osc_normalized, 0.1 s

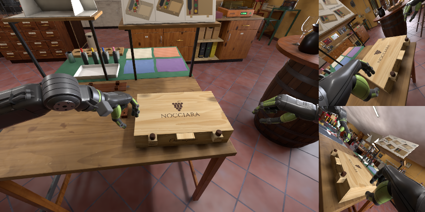R 420 -414 176, 39 41 -83, 58 59 56, 14, tips 15 26 124, 15 67 126, 6 43 74, -10 40 66, -21 39 60. L 438 60 192, 2 -18 -98, -77 62 -13, 40, tips 15 -19 124, 24 -75 126, 6 -75 125, -10 -40 66, -22 -39 59. Base. Head -6 42. Camera 104 -10 547, 74 -8 -67, -10 -99 0

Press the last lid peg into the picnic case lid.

[0.000, 0.000, 0.000, 0.000, 0.000, 0.000, 0.70, 0.000, 0.000, 0.000, 0.000, 0.000, 0.000, 0.000, 0.000, 0.000, 0.000, 0.000, 0.000, 0.000, 0.000, 0.000, 0.017, 0.075, 0.021, -0.032, -0.002, 0.038, 0.15, 0.000, 0.000, 0.000, 0.000, 0.000, 0.000, 0.000, 0.000, 0.000, 0.000, 0.000, 0.000, 0.000, 0.000, 0.000, 0.000, 0.000, 0.000, 0.000, 0.000]
